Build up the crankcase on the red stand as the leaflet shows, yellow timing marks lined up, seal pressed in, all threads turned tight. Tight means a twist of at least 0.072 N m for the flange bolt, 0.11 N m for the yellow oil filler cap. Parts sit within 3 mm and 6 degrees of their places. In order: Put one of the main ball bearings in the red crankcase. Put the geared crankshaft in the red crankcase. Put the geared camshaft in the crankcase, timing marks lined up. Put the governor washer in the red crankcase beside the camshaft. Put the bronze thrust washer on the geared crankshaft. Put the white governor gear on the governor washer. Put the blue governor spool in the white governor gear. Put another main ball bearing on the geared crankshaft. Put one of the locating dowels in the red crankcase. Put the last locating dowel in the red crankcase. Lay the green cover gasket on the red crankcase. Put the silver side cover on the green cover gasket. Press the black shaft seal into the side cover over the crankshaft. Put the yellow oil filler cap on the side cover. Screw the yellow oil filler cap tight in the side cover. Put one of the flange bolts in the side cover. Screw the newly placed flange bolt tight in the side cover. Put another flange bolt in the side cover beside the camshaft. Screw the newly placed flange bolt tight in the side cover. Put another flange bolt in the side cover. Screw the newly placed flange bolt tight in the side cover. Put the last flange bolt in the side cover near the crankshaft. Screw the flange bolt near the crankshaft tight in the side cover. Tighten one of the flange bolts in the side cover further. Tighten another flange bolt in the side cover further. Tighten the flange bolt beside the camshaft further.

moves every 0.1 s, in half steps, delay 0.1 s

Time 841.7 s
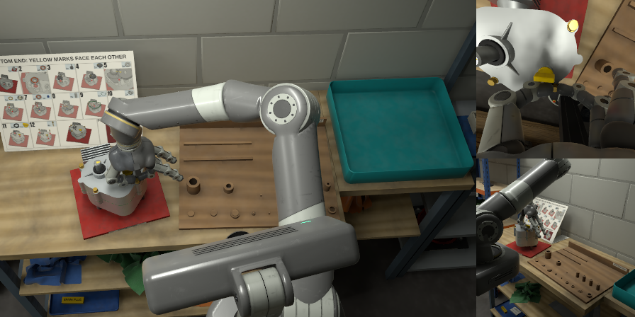C557 R449821437500600500594500535005t500484657i530608670m500512659r470608669e538715415

Ri500497502m500485492r500497502
hold
Rt500508497i500498501m500487494r500498501
R501502496500498500500t500503499i500500499m500495498r500499500
R501496496500496500500t500499500i500502499m500501500r500501499
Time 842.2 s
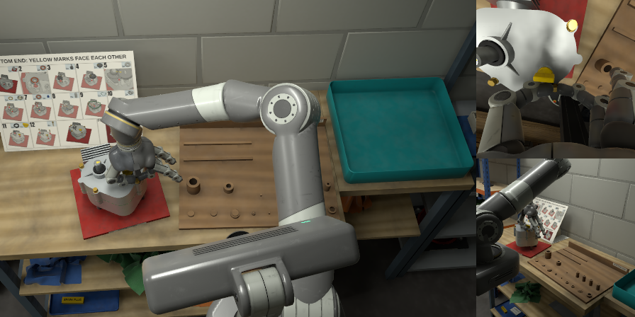C557 R449821437500600500594500534005t500484658i530604672m500512659r470604671e538715415

R501492496500492500500t500498500m500502500
R501490498500492500500t500497500m500502500
Rt500498500i500501499m500502500r500502499
R498498499500498500500t500499500i500509494m500502500r500510494
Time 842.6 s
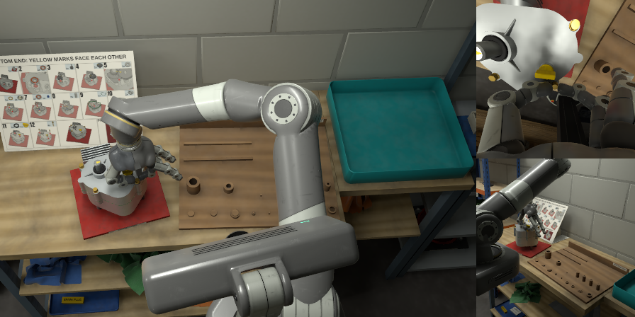C557 R449819437500600500592500539009t500482658i530607670m500514659r470605670e538714415

R500498500i500513491r500514491
R500498500i500513490m500502501r500513491
Ri500508493r500509493
Ri500505496r500505495
